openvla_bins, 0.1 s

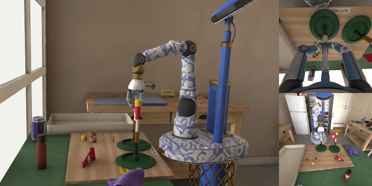R -21 74 1457, -7 99 11, -33 9 -94, 5, tips 0 -12 145, 10 5 145, -8 4 145. Base. Camera 521, 4 -99 -15

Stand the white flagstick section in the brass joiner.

128 131 128 128 128 128 0 128 128 128 128 128 128 128 128 128 128 128 128
